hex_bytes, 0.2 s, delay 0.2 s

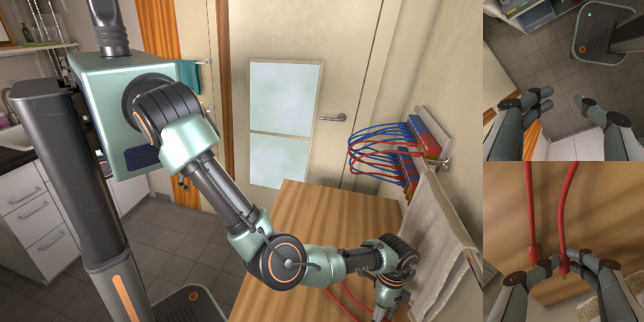R 370 707 353, 9 99 -10, 75 0 66, 9, tips 0 -13 144, 12 12 146, -12 14 146. L -252 687 939, 0 100 0, -75 0 -66, 29, tips 0 24 146, 12 -23 147, -12 -23 146. Base. Camera 1523, -1 51 86, 100 2 0

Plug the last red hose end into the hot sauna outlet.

83082757E7C080A845FFF80083D7CF8007C47DD8007CF7DC800800800800800800C4B800800800800800800800800800800800800
